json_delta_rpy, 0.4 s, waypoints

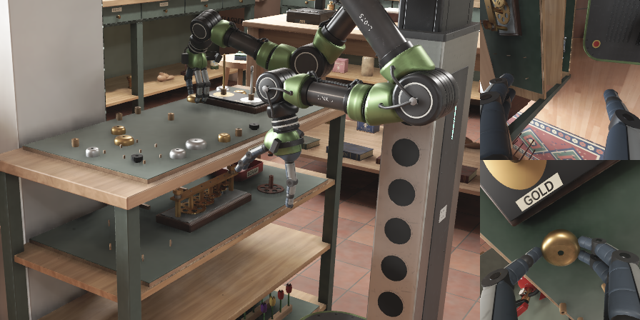R 681 -184 53, -1 1 -100, -89 46 1, 51, tips 0 -35 145, 12 34 146, -12 33 147. L 176 216 -8, 39 -2 -92, -92 5 -39, 126, tips 0 75 145, 12 -74 147, -12 -74 147. Base. Camera -638 1573 565, 52 -80 -31, -83 -55 3

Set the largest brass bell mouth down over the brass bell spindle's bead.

{"right": {"position": {"x": -5.2, "y": -32.1, "z": 118.9}, "rotation": {"roll": -0.2, "pitch": -0.6, "yaw": 0.0}, "grip": 0.29, "thumb": {"thumb_x": 0.0, "thumb_y": 7.2, "thumb_z": -1.1}, "index": {"index_x": 0.0, "index_y": -3.8, "index_z": -0.4}, "middle": {"middle_x": 0.0, "middle_y": -8.4, "middle_z": -1.4}}, "left": {"position": {"x": 0.0, "y": 0.2, "z": -0.1}}, "base": {"forward": -0.1, "left": 0.0, "turn_left": 0.0}}
